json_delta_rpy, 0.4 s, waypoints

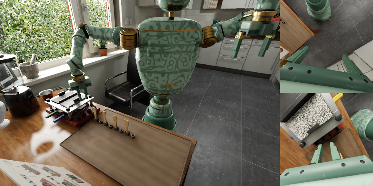R 177 -534 161, 0 0 -100, -52 86 0, 25. L 404 232 454, 0 0 -100, 0 100 0, 110. Base. Camera 925 -272 595, -87 9 -49, 11 99 0

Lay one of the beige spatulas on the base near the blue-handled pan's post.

{"right": {"position": {"x": 44.2, "y": 62.2, "z": -25.8}, "rotation": {"roll": 0.3, "pitch": 0.2, "yaw": 22.8}}, "left": {"position": {"x": 0.2, "y": -0.1, "z": -0.2}}}
